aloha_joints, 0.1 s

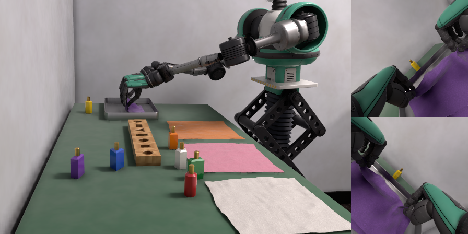R joints 35 23 -24 75 25 -38 4, 682 -213 57, 37 4 -93, 91 21 37, 0, tips 16 34 123, 21 47 125, 5 46 125, -13 47 122, -28 49 109. L joints 76 9 -98 58 15 -39 79, 687 -33 61, 39 -3 -92, -90 22 -38, 0, tips 16 -35 123, 21 -47 125, 4 -46 125, -12 -47 121, -28 -49 109. Torso joints 289. Base. Camera 767 1430 370, -20 -95 -24, -98 19 5
[1.325, 0.157, -1.711, 1.017, 0.260, -0.688, 1.380, 0.00, 0.016, -0.035, 0.123, 0.021, -0.047, 0.125, 0.004, -0.046, 0.125, -0.012, -0.047, 0.121, -0.028, -0.049, 0.109, 0.617, 0.403, -0.411, 1.303, 0.443, -0.666, 0.068, 0.00, 0.016, 0.034, 0.123, 0.021, 0.047, 0.125, 0.005, 0.046, 0.125, -0.013, 0.047, 0.122, -0.028, 0.049, 0.109, 0.289, 0.000, 0.000, 0.000]

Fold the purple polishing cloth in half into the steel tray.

[1.308, 0.100, -1.707, 0.889, 0.266, -0.621, 1.361, 0.00, 0.019, -0.069, 0.106, 0.018, -0.026, 0.113, 0.005, -0.036, 0.119, -0.012, -0.047, 0.121, -0.028, -0.049, 0.109, 0.669, 0.375, -0.430, 1.194, 0.465, -0.616, 0.032, 0.00, 0.020, 0.069, 0.106, 0.018, 0.026, 0.114, 0.005, 0.037, 0.119, -0.013, 0.048, 0.122, -0.028, 0.050, 0.109, 0.289, 0.000, 0.000, 0.000]
